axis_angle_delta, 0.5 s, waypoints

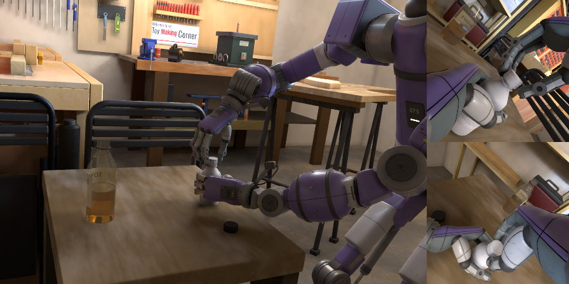R 465 -241 125, -1 0 -100, 96 26 -1, 33, tips 15 23 124, 21 71 125, 4 71 126, -12 71 122. L 460 -271 64, -9 -99 -11, -100 9 -1, 13, tips 16 -30 123, 21 -63 124, 5 -53 124, -12 -59 121. Camera 924 650 410, -44 -87 -23, -90 43 11

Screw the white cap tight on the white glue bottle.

right position: 0.1 0.0 0.1; rotation: 0.02 -0.01 1.00 23.7; gripper: 3.2; thumb: 0.0 0.0 0.0; index: 0.0 0.0 0.0; middle: 0.0 0.0 0.0; ring: 0.0 0.0 0.0
left position: 0.0 0.0 0.0; gripper: 0.0; thumb: 0.0 -1.3 -0.3; index: 0.0 0.7 -0.1; middle: -0.1 0.4 -0.1; ring: 0.0 0.2 0.0
